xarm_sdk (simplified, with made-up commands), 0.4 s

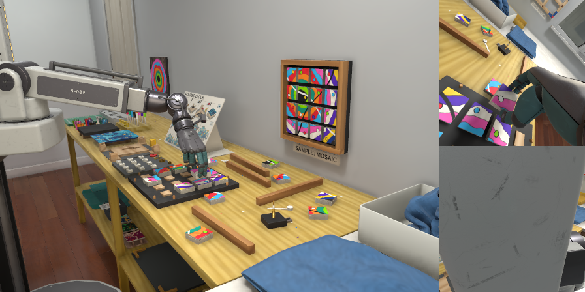R 583 -212 895, 0 0 -100, 23 -97 0, 46, tips 15 15 122, 23 77 123, 6 76 123, -8 29 65, -17 31 57. Base. Camera 399 -1352 1289, 21 94 -26, 97 -23 -4
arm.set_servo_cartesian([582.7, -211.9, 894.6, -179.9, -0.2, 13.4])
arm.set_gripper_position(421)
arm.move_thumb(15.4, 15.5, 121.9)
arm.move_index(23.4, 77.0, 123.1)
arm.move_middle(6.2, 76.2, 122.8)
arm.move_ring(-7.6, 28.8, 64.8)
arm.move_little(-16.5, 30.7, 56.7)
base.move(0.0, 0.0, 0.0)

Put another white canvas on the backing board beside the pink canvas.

arm.set_servo_cartesian([583.1, -210.8, 894.9, -180.0, -0.2, 13.4])
arm.set_gripper_position(287)
arm.move_thumb(16.7, 39.8, 116.6)
arm.move_index(22.5, 65.5, 122.0)
arm.move_middle(5.5, 63.6, 119.8)
arm.move_ring(-7.9, 29.1, 63.6)
arm.move_little(-15.9, 30.7, 57.2)
base.move(-29.1, 88.3, 0.0)
